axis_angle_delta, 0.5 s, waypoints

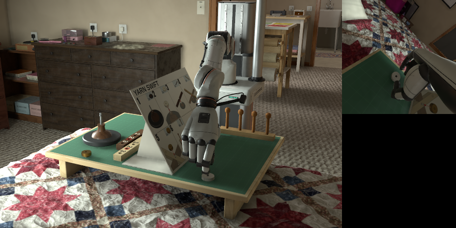R 918 248 801, 0 1 -100, 98 20 0, 28, tips 23 32 154, 23 102 157, 9 61 105, -14 57 94, -30 55 85. Base. Camera 2001 632 1348, -86 -41 -30, -43 90 0

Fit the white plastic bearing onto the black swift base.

position: 0.4 0.5 0.0; rotation: 0.32 -0.02 -0.95 29.4; gripper: 2.8; thumb: 0.0 0.0 0.0; index: 0.0 0.0 0.0; middle: 0.0 0.0 0.0; ring: 0.0 0.0 0.0; little: 0.0 0.0 0.0
